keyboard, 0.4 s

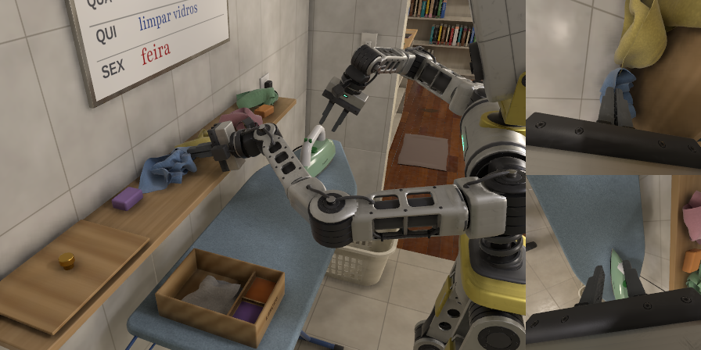R 179 493 1143, -38 91 17, -84 -42 35, 30. L -183 489 969, -91 29 31, 28 96 -9, 2. Base. Camera 1653, -1 50 87, 100 2 0

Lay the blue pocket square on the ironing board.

L> d3 r33 s3 k1 e1 l2 z2
